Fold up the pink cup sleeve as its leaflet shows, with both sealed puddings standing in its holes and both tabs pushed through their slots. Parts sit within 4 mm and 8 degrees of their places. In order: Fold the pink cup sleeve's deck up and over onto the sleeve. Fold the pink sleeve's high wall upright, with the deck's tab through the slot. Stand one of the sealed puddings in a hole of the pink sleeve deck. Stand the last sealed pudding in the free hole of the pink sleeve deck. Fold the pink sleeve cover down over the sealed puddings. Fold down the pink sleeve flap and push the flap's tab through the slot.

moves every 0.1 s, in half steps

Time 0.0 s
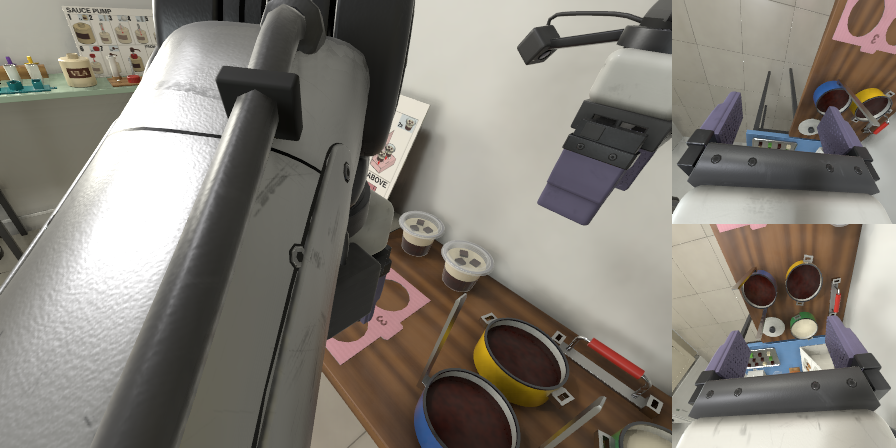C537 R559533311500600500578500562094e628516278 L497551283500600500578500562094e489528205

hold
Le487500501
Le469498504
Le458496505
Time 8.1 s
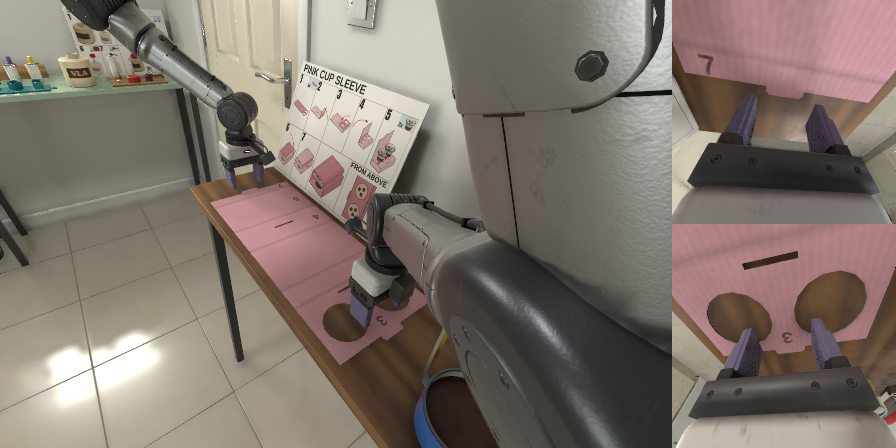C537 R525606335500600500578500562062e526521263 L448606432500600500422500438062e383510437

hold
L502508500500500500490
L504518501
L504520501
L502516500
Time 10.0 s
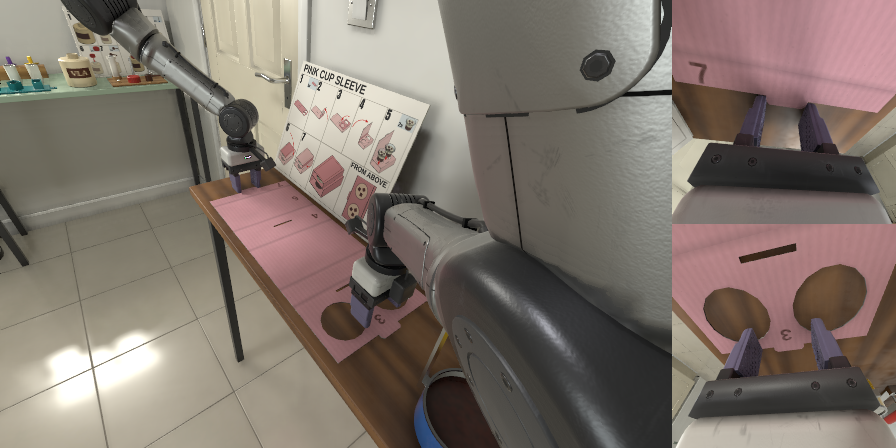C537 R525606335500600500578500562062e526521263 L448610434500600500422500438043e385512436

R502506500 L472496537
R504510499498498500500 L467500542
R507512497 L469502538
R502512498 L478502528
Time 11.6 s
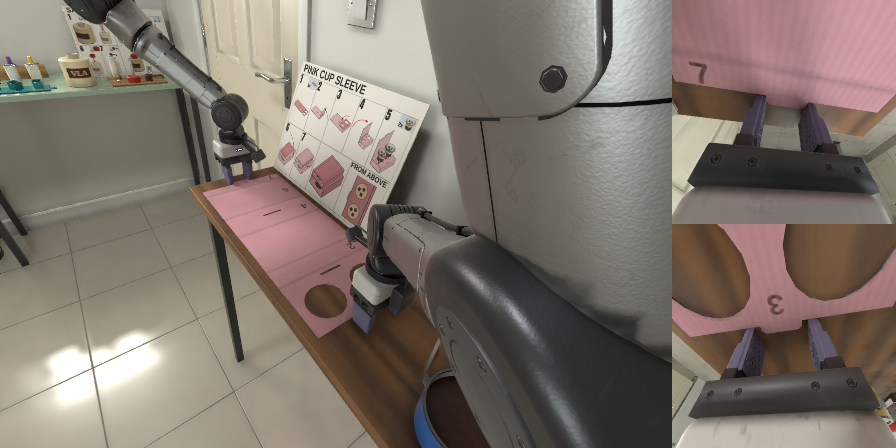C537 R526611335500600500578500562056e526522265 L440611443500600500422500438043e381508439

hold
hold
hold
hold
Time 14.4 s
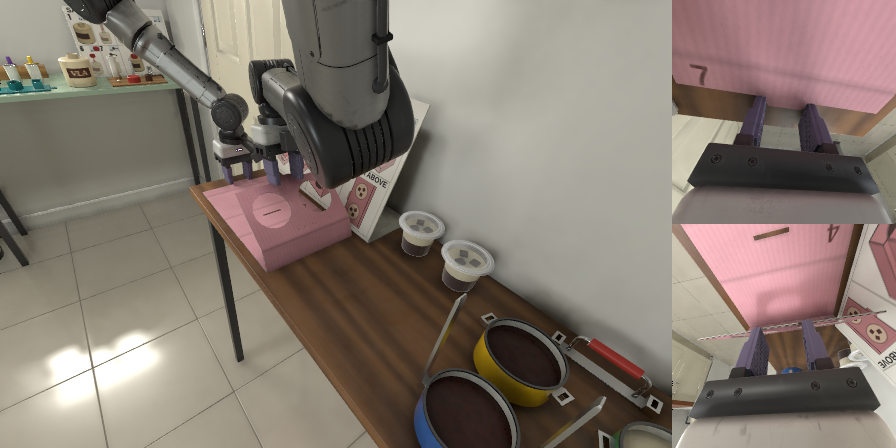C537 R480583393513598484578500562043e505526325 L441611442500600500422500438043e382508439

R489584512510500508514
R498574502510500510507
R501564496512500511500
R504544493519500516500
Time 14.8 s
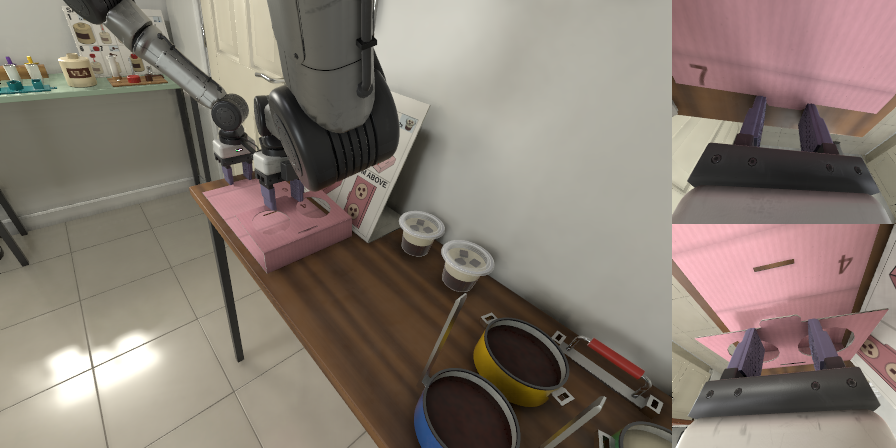C537 R479597394506599492578500562057e501527325 L441611442500600500422500438043e382508439

R506524489526500522500
R512512484530500523500
R516512483532500523500
R517512479531500525500
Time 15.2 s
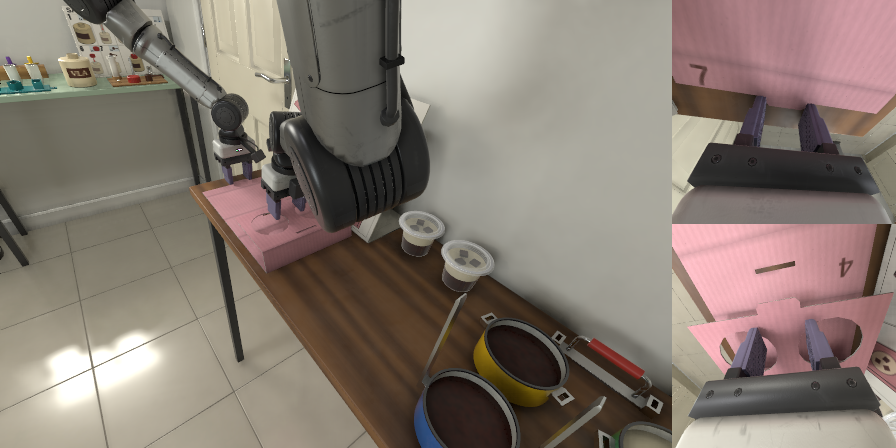C537 R481599392490599513578500562050e506530312 L440611442500600500422500438043e382508439

R519512476531500525500
R520512474530500523500
R519514476526500522500
R508514490524500521500
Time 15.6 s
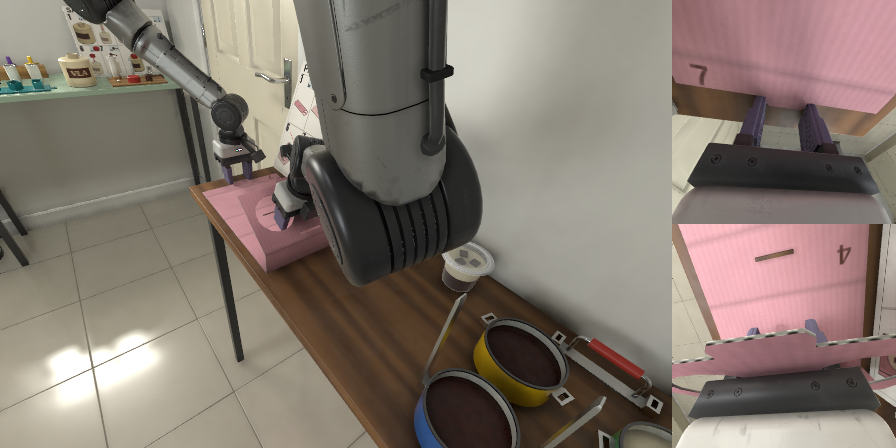C537 R484602387474591532578501562050e512531299 L440611442500600500422500438043e382508439

R499516504523500517506
R492518510519500514500
R492520509514500511500
R494518507510500508500
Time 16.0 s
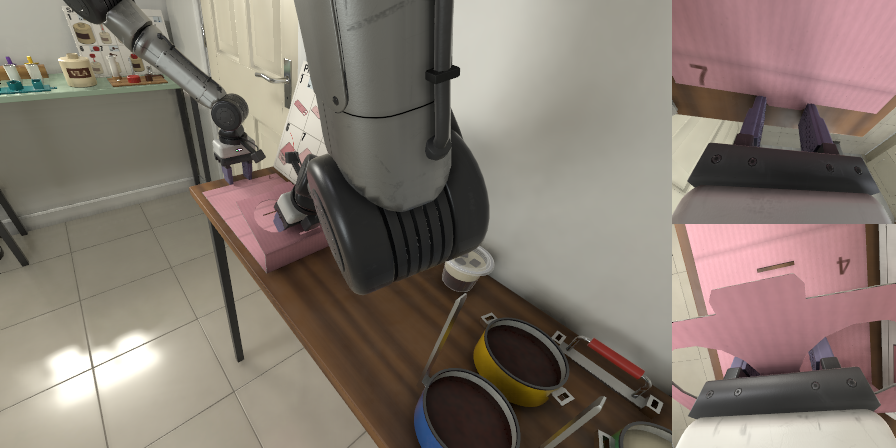C537 R483605389466583543578500562051e512531297 L440611442500600500422500438043e382508439

R495516505
R498514502503500503500
R500512500
R500512498
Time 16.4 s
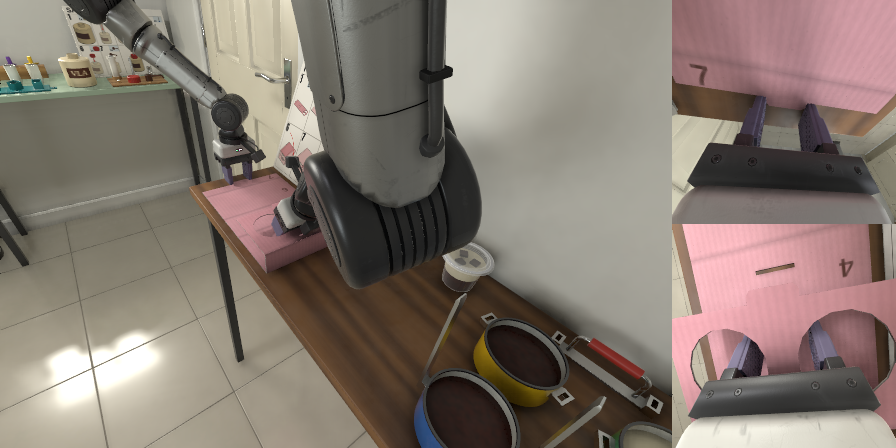C537 R482607390464582545578500562056e512531298 L440611442500600500422500438043e382508439

R500510498
R500510498
hold
hold
L500486500505500503500
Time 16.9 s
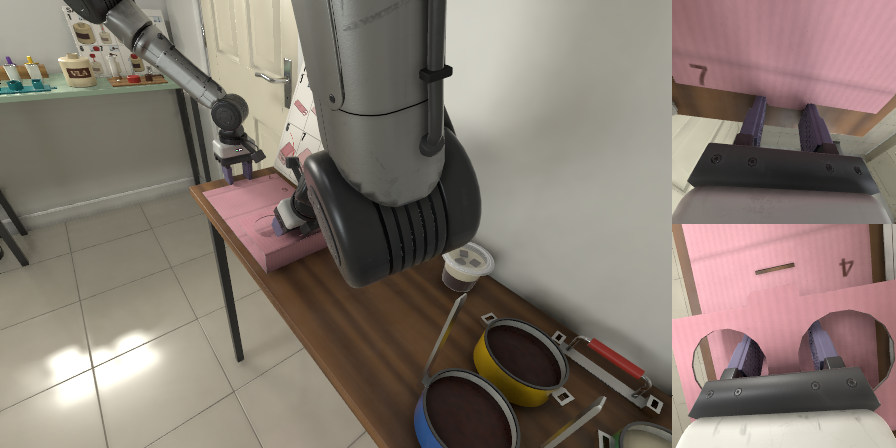C537 R482607390464582545578500562056e512531298 L440611442500600500422500438043e382508439

R500510500498500500500 L500468498510500508500
L503444495514500511500
L508424490516500514500
L516408481516500514500
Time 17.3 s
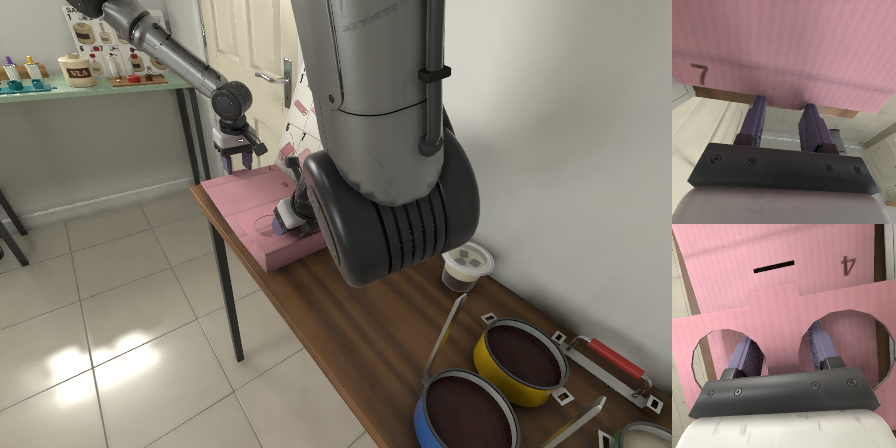C537 R482607390464582545578500562056e512531298 L441600442492599510422500438043e380505441

L525398470514500511500
L533396460512500509500
L539398451510500508500
L545408444507500508500
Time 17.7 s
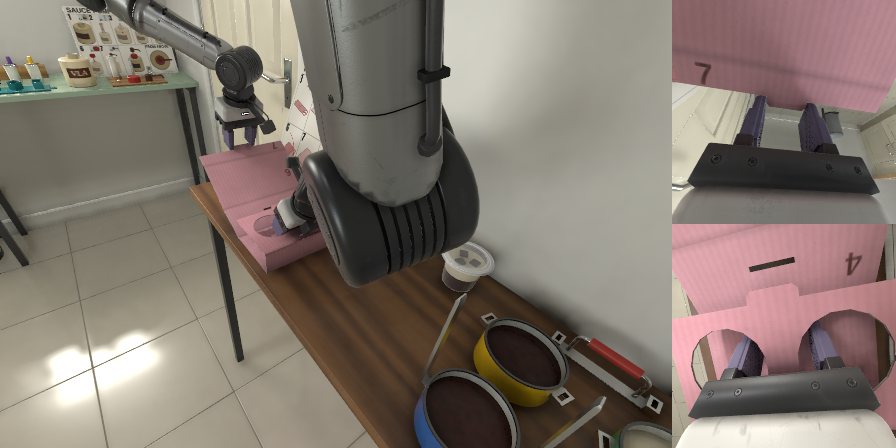C537 R482607390464582545578500562056e512531298 L447579435484597520422500438043e381503444

L550416437505500505500
L555428432505500503500
L558436427507500504500
L558450427505500503500
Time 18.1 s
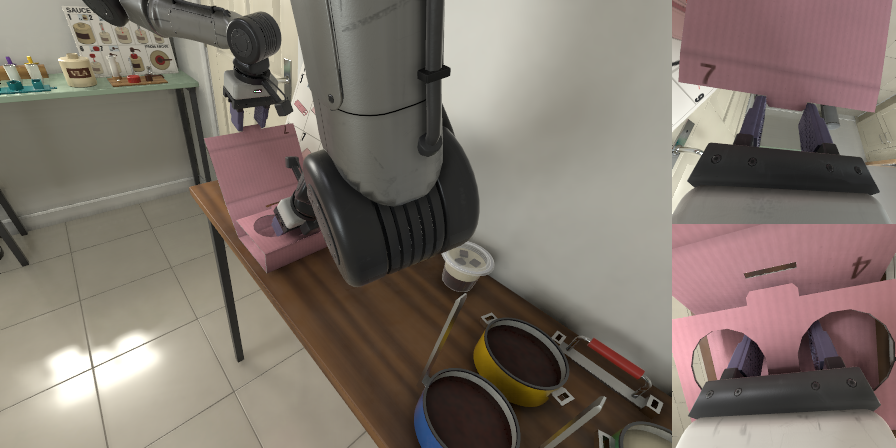C537 R482607390464582545578500562056e512531298 L457563422480595526422500438043e392509442

L556460428503500503500
L550474437e576526481
L545482444e580502507
L536490455e575488520
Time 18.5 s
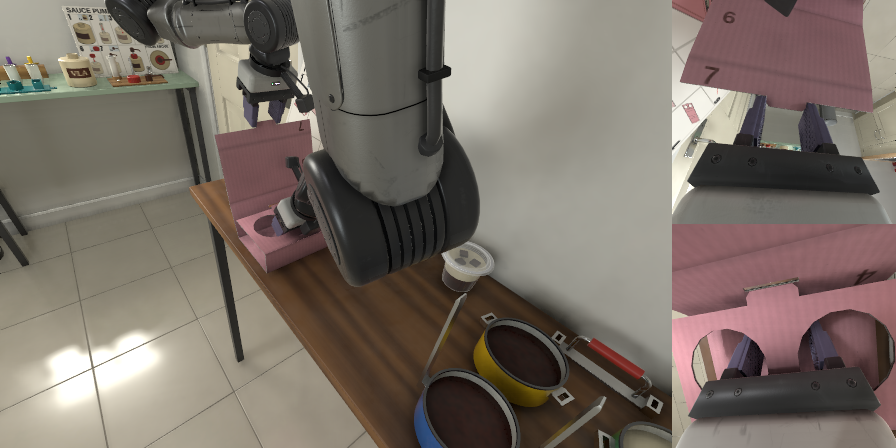C537 R482607390464582545578500562056e512531298 L467556409478594528422500437043e408515438

L531494462e564486518
L525496469e553490509
L523498470e546494504
L522498472e541496498
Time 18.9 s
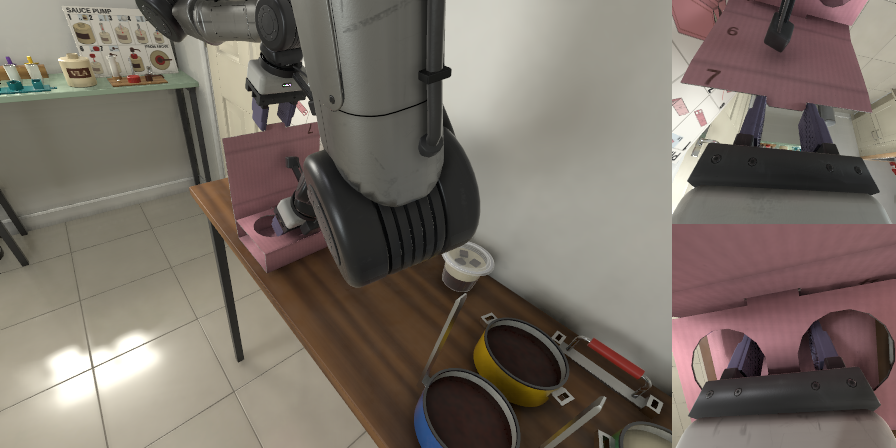C537 R482607390464582545578500562056e512531298 L473554402478594527422500437043e419512441

L522500472e540496496
L522502472e540498494
L522502472e537500491
L517500479e528496496
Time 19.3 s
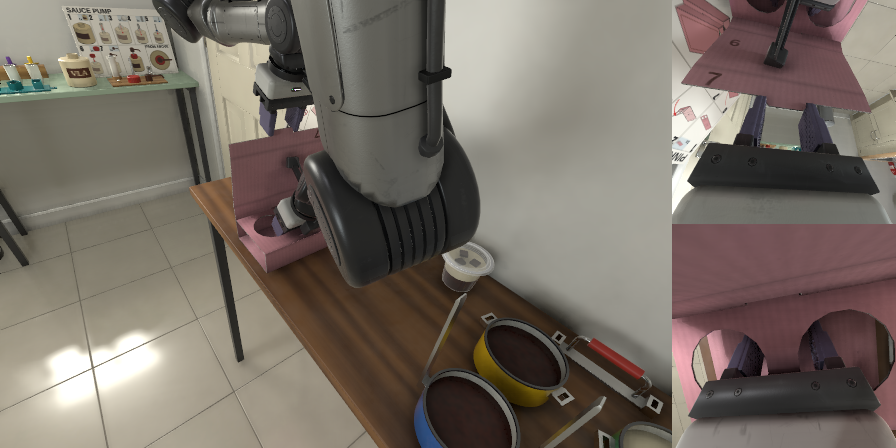C537 R482607390464582545578500562056e512531298 L477555397478594527422500437043e428512439

Le517490506
L497498503
L491498512e496484520
L492498510e496486518
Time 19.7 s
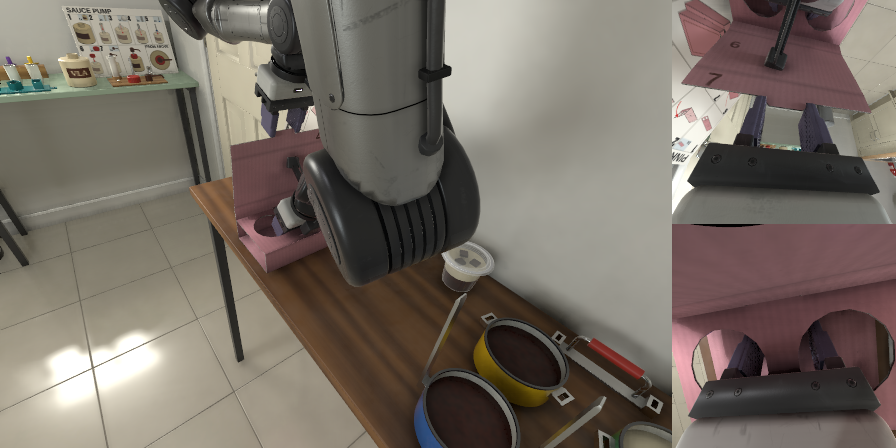C537 R482607390464582545578500562056e512531298 L477554396478594527422500437043e429510441

hold
hold
hold
L500500500500500500514
hold
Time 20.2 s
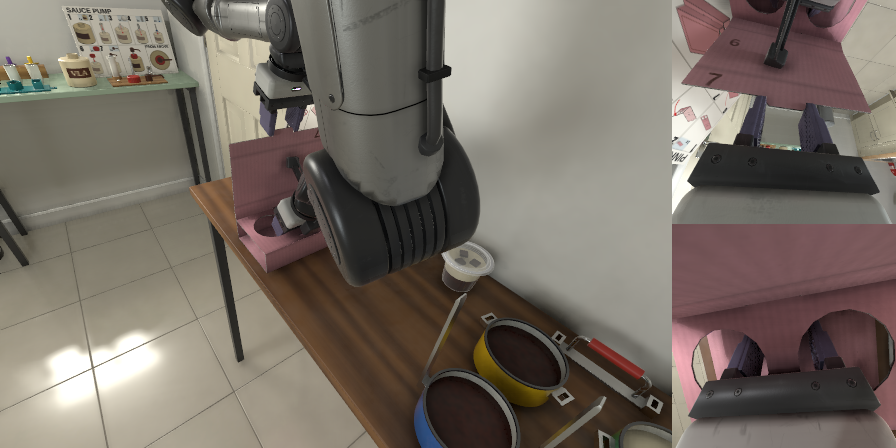C537 R482607390464582545578500562056e512531298 L477554397478594527422500437043e429509442

hold
hold
hold
hold
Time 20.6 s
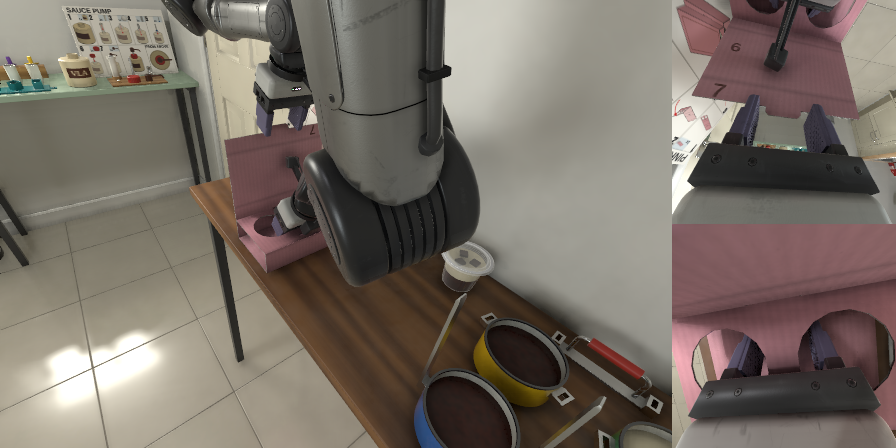C537 R482607390464582545578500562056e512531298 L477554397479594527422500437057e429509442

R501498494498500500518 L495492505498498500537e498492510
R504476491495500497500 L486478516498492498500e492476527
R516448483490500492500 L481476521497482495500e490464539
R531428470483500486500 L483486521495472495500e487462540
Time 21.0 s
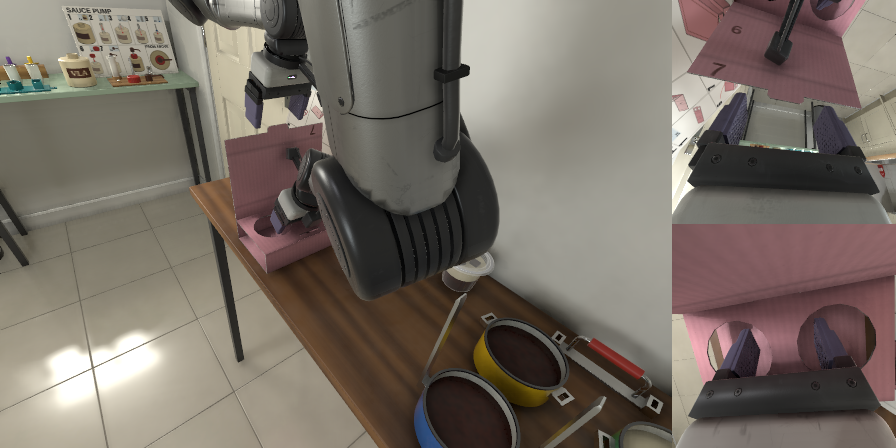C537 R485600388468585541578500562072e513530295 L474551400479595523428501431088e428505447

R553434454479504485526 L486498517493464492500e484462537
R574452442480512488500 L485502515491460492500e478466534
R587470437482516490500 L485502515491460492500e466478526
R589480435483518492500 L485502515491462492500
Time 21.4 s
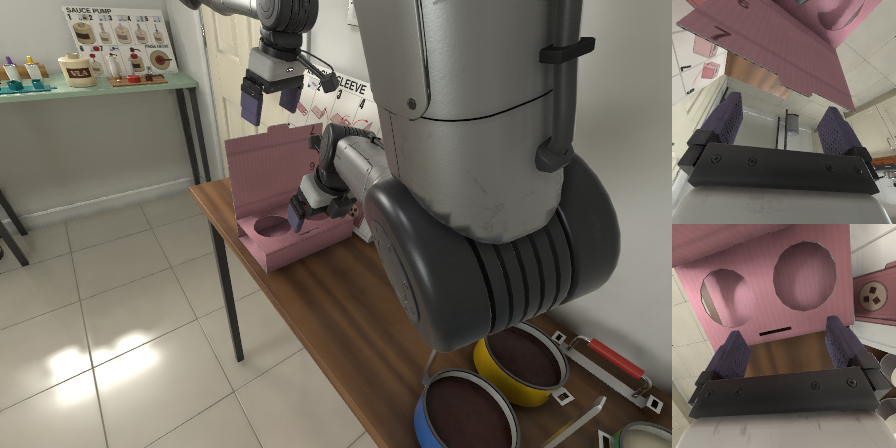C537 R497591377477592531582501557094e522528285 L472551403479597514447500415094e424499454

R591482436485518495500 L486502516494462491500
R592484434485518495500 L486502517494462491500
R592482434485518493500 L486502516493462492500
R589482435485516493500 L486502516491462492500
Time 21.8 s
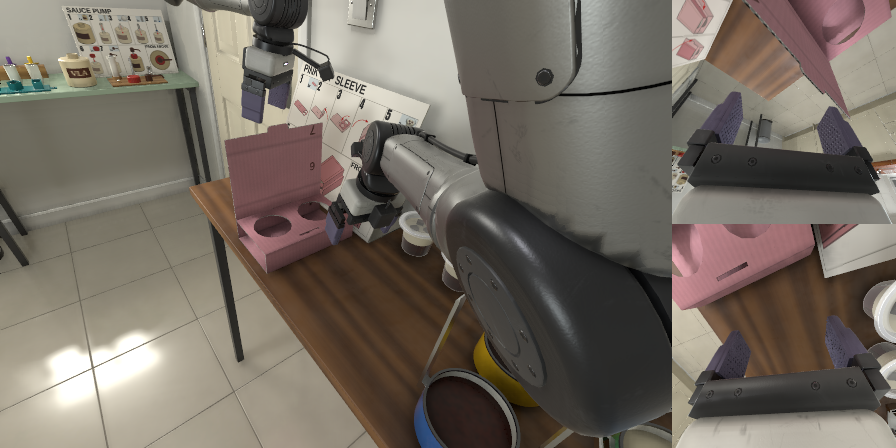C537 R519587362486596523590503544094e530522274 L468551406483599502475498403094e413498455

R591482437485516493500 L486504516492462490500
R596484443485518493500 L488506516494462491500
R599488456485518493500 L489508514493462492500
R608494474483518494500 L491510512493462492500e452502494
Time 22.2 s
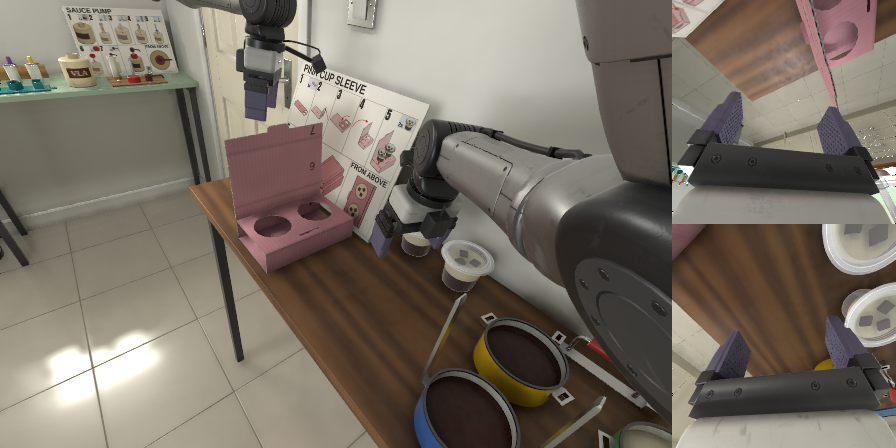C537 R539584351493599514595503532094e538515266 L466552409490599493503493400094e403496456

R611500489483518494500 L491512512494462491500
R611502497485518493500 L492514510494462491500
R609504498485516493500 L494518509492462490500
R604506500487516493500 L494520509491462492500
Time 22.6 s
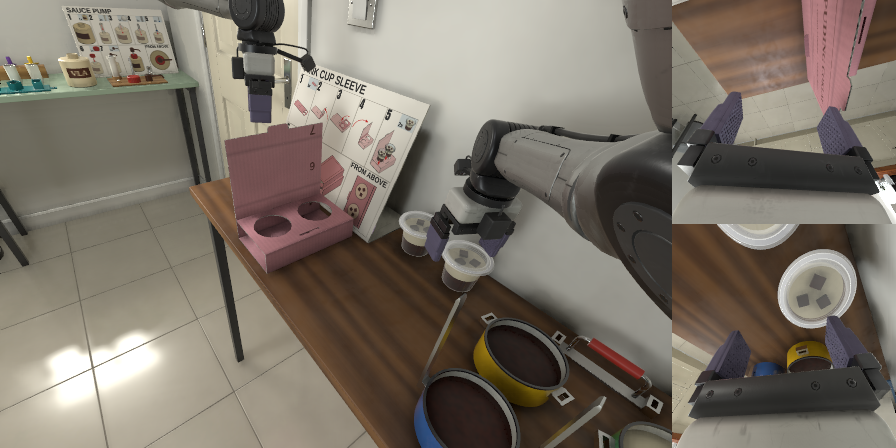C537 R562585350498600503598502520094e544512272 L465556411500599486529487405094e394496454

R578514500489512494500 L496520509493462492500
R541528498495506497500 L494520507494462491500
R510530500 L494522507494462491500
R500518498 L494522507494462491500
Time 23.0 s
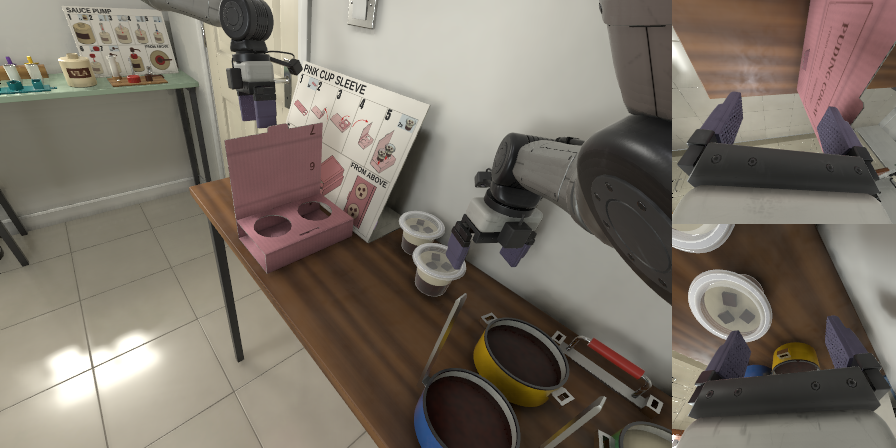C537 R570589350499600500599501515094e546512278 L464560413510598483553480418094e387496452

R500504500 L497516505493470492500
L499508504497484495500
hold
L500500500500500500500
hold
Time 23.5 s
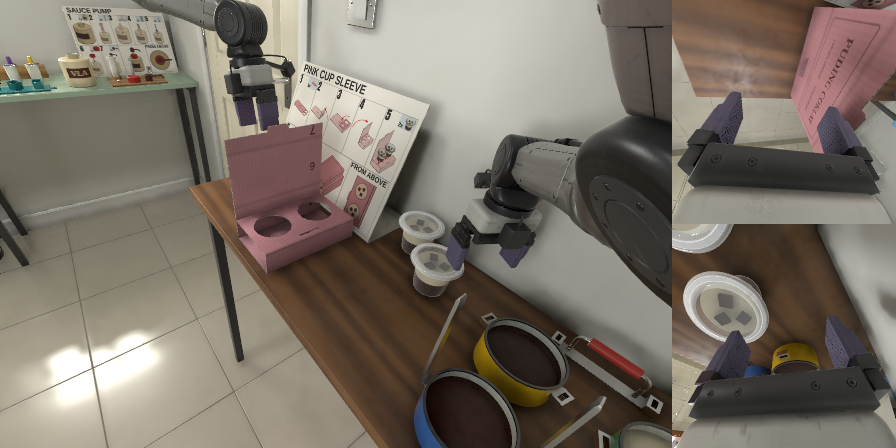C537 R570589350500600500599500515094e546512278 L463561414514597482561477424094e383496451

hold
hold
R488500498500486500500
R477502495500470500500
R471504494500462500500
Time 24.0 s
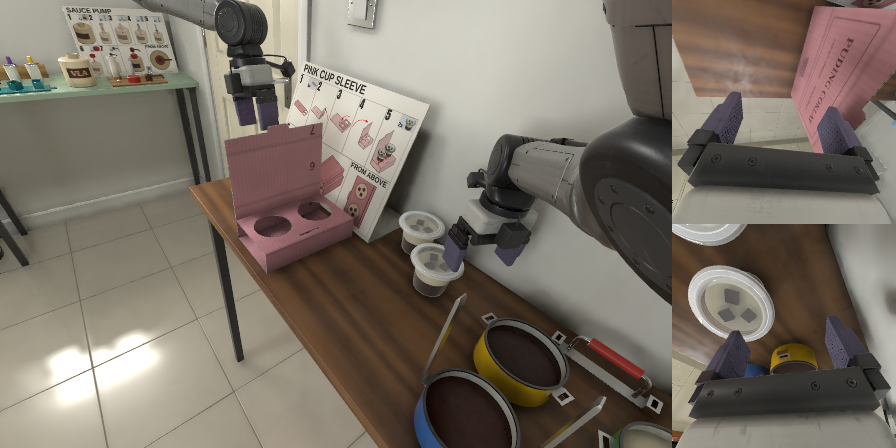C537 R567590350500600500597500525094e546512277 L463561414514597482561477424094e383496451

R473504494500462500500
R473502494500464500500
R473502494500464500500
R473502494500466500500
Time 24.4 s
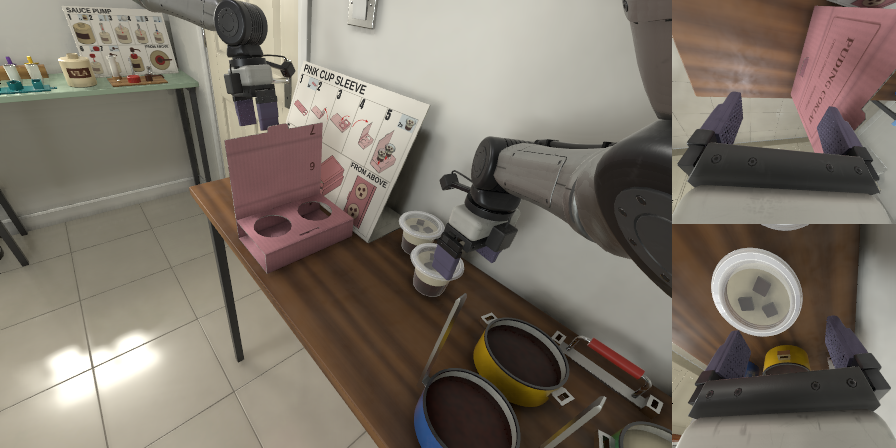C537 R562590348500600500587500550094e546511275 L463561414514597482561477424094e383496451

R477502495500468500500
R486502497500480500500
hold
hold
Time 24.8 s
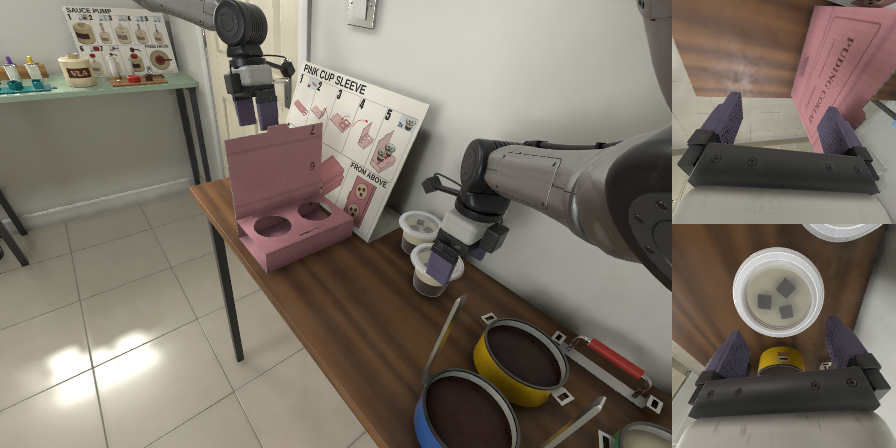C537 R558591348500600500578500563094e547511274 L463561414514597482561477424094e383496451

hold
hold
R498512502
R498524502
R498528500
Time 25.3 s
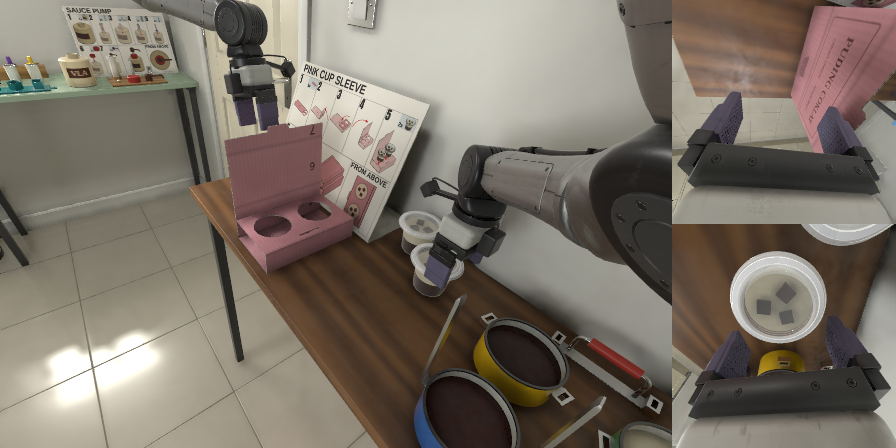C537 R558594348500600500578500562094e546512275 L463561414514597482561477424094e383496451

R500524500
R500516500
hold
hold
R500500498500500500478
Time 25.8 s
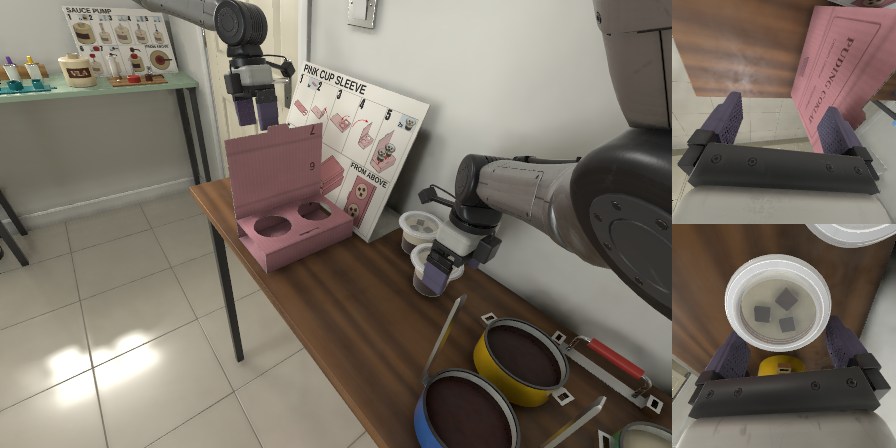C537 R558596348500600500578500562094e545513276 L463561414514597482561477424094e383496451

hold
R500500500
hold
hold
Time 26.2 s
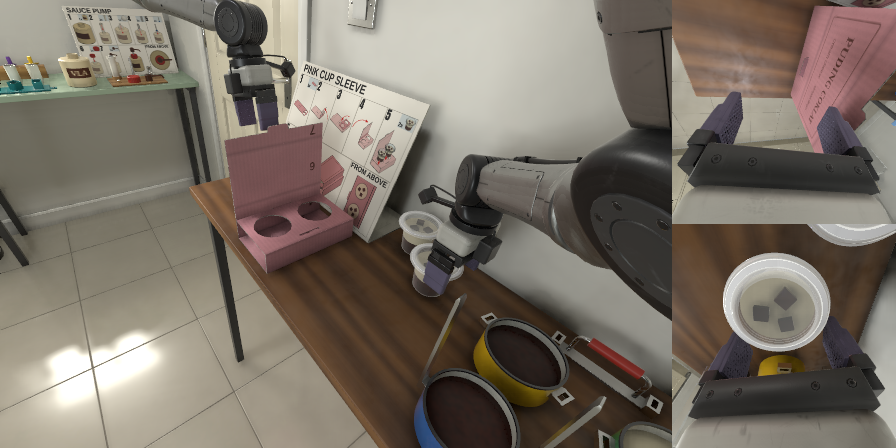C537 R558596348500600500578500562088e545513276 L463561414514597482561477424094e383496451

hold
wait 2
R498478502
R493452503
R485426503
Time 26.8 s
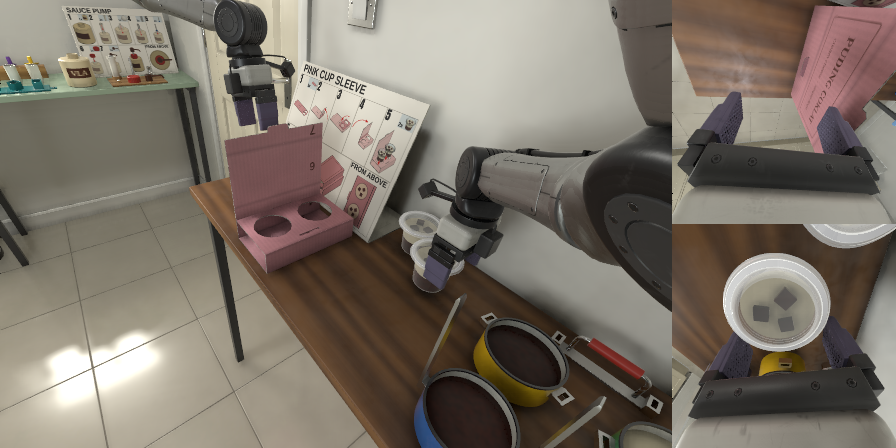C537 R557592348500600500578500562088e546512275 L463561414514597482561477424094e383496451

R472416506
R446432513
R420456520
R402482530
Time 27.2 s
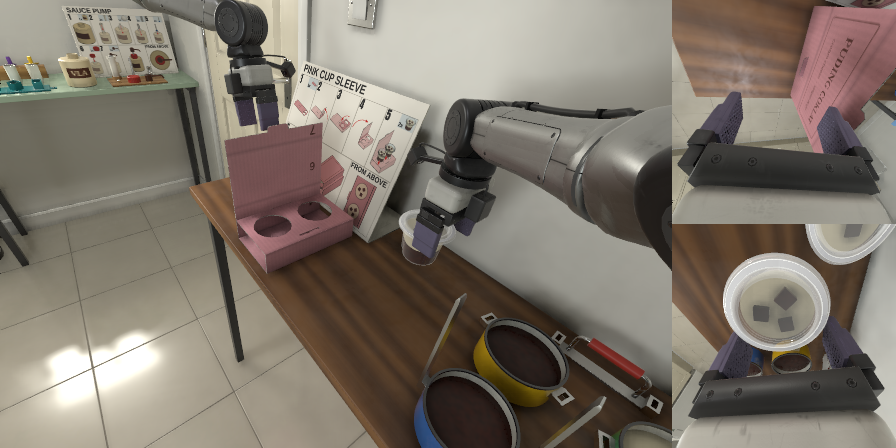C537 R547578350501600500578500562088e547510272 L463561414514597482561477424094e383496451

R401494540
R409502554
R415504566
R418506570
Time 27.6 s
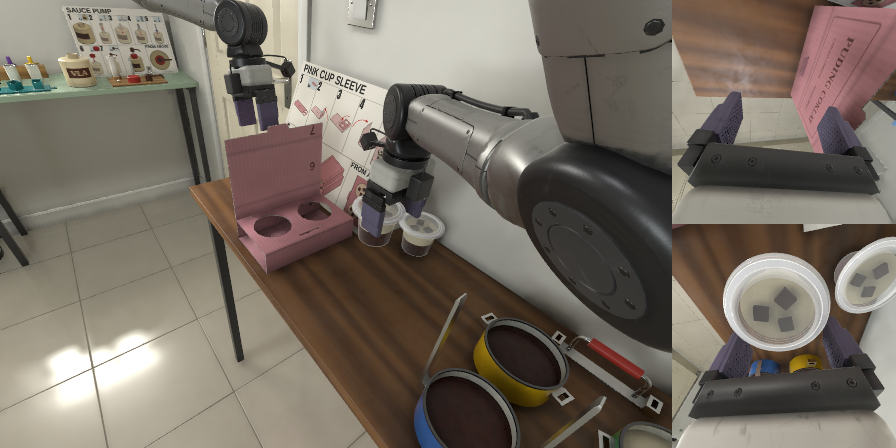C537 R528578361500600500578500562088e540518281 L463561414514597482561477424094e383496451

R420506571e464526574
R422506569
R423506572
R430508569502500502500
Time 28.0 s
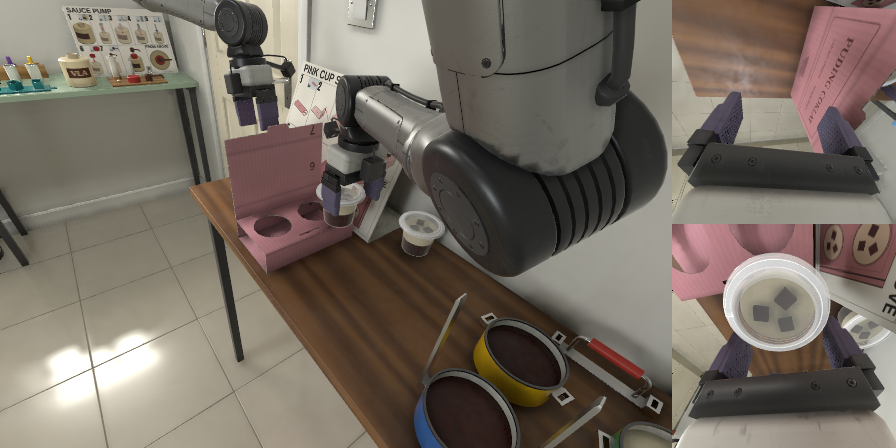C537 R511580376500600500578500562088e531523297 L463561414514597482561477424094e383496451

R442508563 L500500500
R459508547
R473506531
R488502516
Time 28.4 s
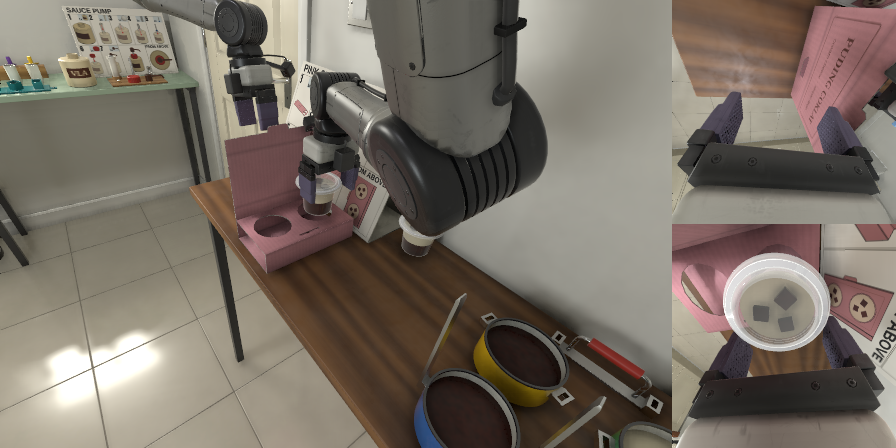C537 R502582386500600500578500562088e524525308 L463561414514597482561477424094e383496451

hold
hold
hold
hold
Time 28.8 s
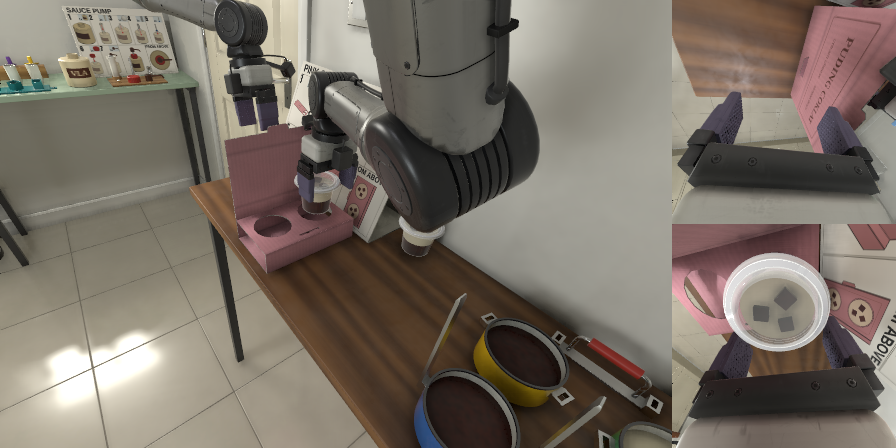C537 R501581387500600500578500562088e524525309 L463562414514597482561477424094e383496451

R500520500
R500542502500500498500
R497556503
R497556503
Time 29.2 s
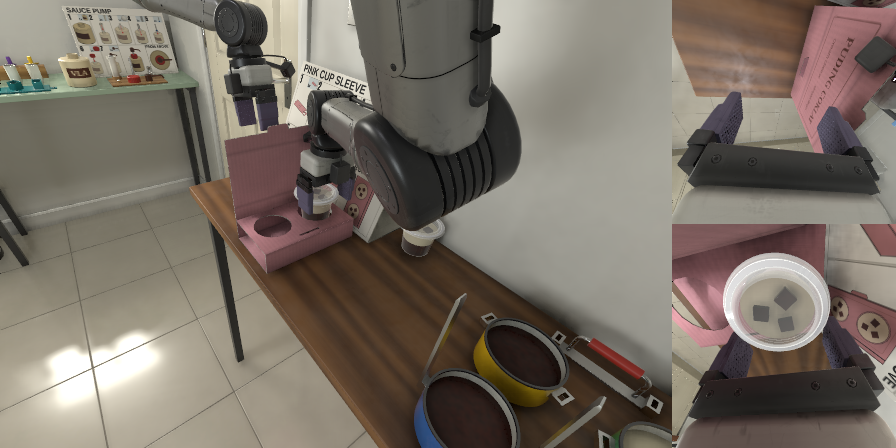C537 R501590387501600500578500562088e521525310 L463562414514597482561477424094e383496451

R500546500
R500530500
R500514500
hold
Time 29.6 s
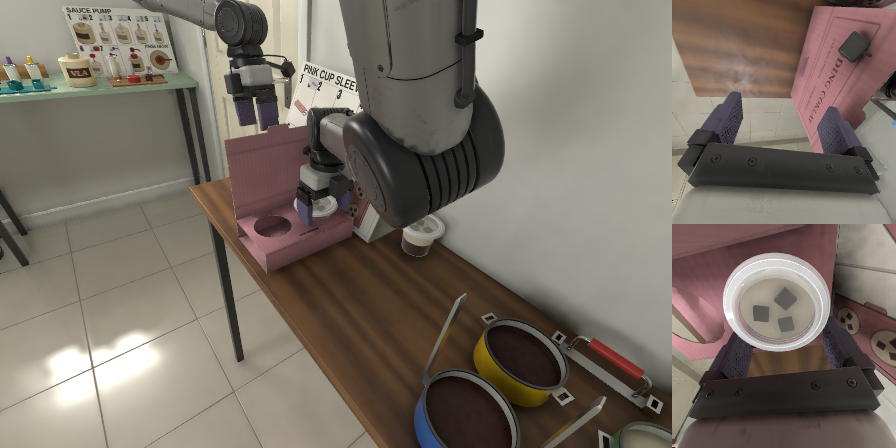C537 R501596387500600500578500562088e519526311 L463562414514597482561477424094e383496451

R500502500
hold
R500504500500500500514
hold
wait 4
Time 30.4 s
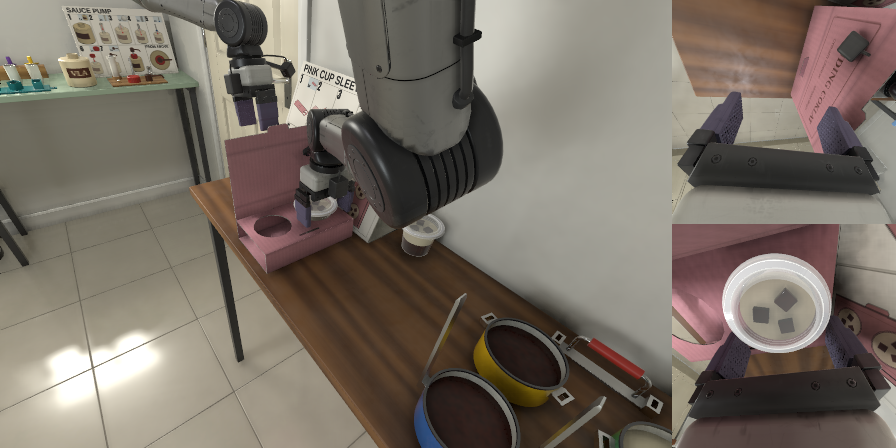C537 R501596387500600500578500562094e519526311 L463561414514597482561477424094e383496451

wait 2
R502496498
R508486490
R519474477
R535464462500508500500
